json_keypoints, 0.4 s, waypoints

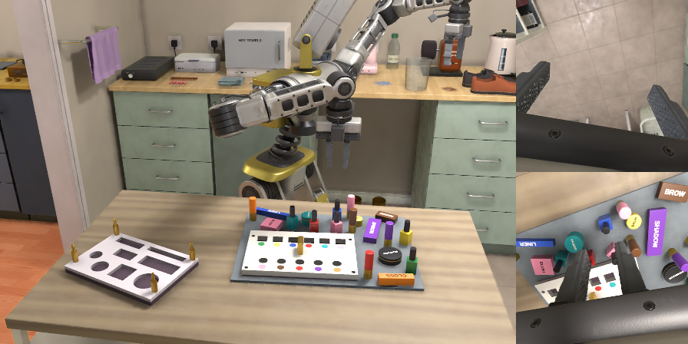R 339 -302 178, 0 0 -100, 90 43 0, 29. L 381 398 326, 0 0 -100, 0 100 0, 110. Base. Camera 964 -1427 738, -57 71 -42, 79 61 -2
{"right": {"points": [338.3, -302.2, 298.2, 316.3, -312.2, 178.1, 360.7, -291.0, 178.3]}, "left": {"points": [380.8, 397.7, 446.3, 380.8, 462.7, 326.3, 381.0, 332.7, 326.3]}, "base": [0.0, 0.0, 0.000]}

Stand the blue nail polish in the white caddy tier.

{"right": {"points": [338.6, -303.3, 290.7, 316.0, -312.6, 170.6, 361.6, -294.0, 170.7]}, "left": {"points": [380.7, 397.9, 446.1, 380.8, 462.9, 326.1, 380.9, 332.9, 326.1]}}
